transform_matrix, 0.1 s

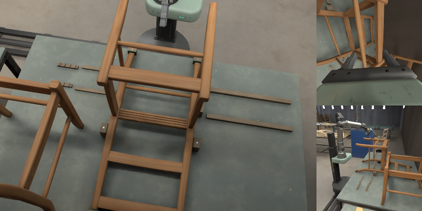R 579 74 554, 71 4 -70, 70 4 72, 80. Camera 1312 177 1386, -43 -6 -90, -20 98 3
matrix: -0.058 0.697 0.715 0.579 0.998 0.042 0.040 0.074 -0.001 0.716 -0.698 0.554; gripper: 0.080

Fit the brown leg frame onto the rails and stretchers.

done
